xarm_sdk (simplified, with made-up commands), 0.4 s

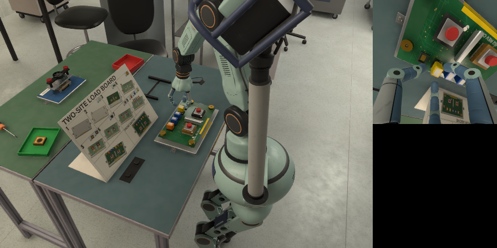R 264 -226 88, 2 5 -100, 19 98 5, 41, tips 0 -27 146, 25 14 147, -26 15 146. Base. Camera 11 847 987, 15 -71 -68, -98 -22 1
arm.set_servo_cartesian([263.5, -226.4, 88.0, 177.2, 0.4, 169.1])
arm.set_gripper_position(245)
arm.move_thumb(0.0, -26.9, 146.2)
arm.move_index(24.6, 13.9, 146.6)
arm.move_middle(-26.4, 14.7, 146.2)
base.move(0.0, 0.0, 0.0)

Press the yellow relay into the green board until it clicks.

arm.set_servo_cartesian([266.9, -220.1, 93.3, 179.9, 0.5, 169.1])
arm.set_gripper_position(235)
arm.move_thumb(0.0, -26.8, 146.3)
arm.move_index(24.2, 13.6, 146.9)
arm.move_middle(-24.8, 13.8, 146.0)
base.move(0.1, 0.1, 0.0)
